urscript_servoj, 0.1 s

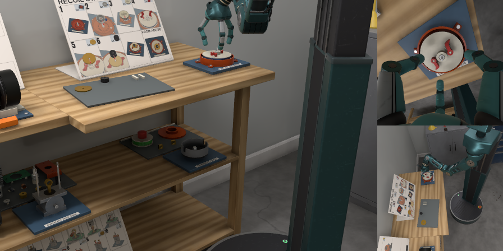R joints 86 33 84 36 -96 125, 182 -487 92, 0 0 -100, -94 34 0, 86, tips 0 -45 153, 54 31 152, -40 23 153. Torso joints 722. Base. Camera 351 1373 555, -3 -92 -40, -100 3 2
servoj([1.4961, 0.5706, 1.4620, 0.6340, -1.6772, 2.1770])
rq_move(107)
set_thumb([0.000, -0.045, 0.153])
set_index([0.054, 0.031, 0.152])
set_middle([-0.040, 0.023, 0.153])
set_torso([0.722])
set_base([0.000, 0.000, 0.0000])

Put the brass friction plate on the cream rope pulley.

servoj([1.4961, 0.5760, 1.4678, 0.6346, -1.6874, 2.1842])
rq_move(108)
set_thumb([0.000, -0.046, 0.153])
set_index([0.051, 0.029, 0.152])
set_middle([-0.041, 0.023, 0.153])
set_base([0.000, 0.000, -0.0005])
